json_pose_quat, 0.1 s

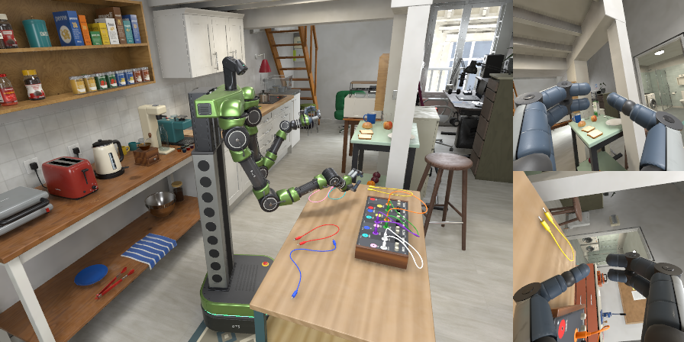R 718 65 143, 81 58 2, 0 -4 100, 21, tips 0 -20 129, 12 18 131, -12 19 131. L 498 474 449, 69 52 51, 69 -69 -22, 21, tips 0 20 130, 12 -18 131, -12 -18 131. Base. Camera 353 -1549 877, -12 91 -39, 99 11 -5
{"right": {"position": [0.718, 0.065, 0.143], "rotation": [0.315, 0.329, 0.617, 0.641], "gripper": 0.021, "thumb": [0.000, -0.020, 0.129], "index": [0.012, 0.018, 0.131], "middle": [-0.012, 0.019, 0.131]}, "left": {"position": [0.498, 0.474, 0.449], "rotation": [0.379, -0.487, -0.097, -0.781], "gripper": 0.021, "thumb": [0.000, 0.020, 0.130], "index": [0.012, -0.018, 0.131], "middle": [-0.012, -0.018, 0.131]}, "base": [0.000, 0.000, 0.000]}

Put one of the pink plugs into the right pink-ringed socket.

{"right": {"position": [0.704, 0.114, 0.129], "rotation": [0.312, 0.216, 0.709, 0.594]}, "left": {"position": [0.498, 0.473, 0.449], "middle": [-0.012, -0.019, 0.131]}}
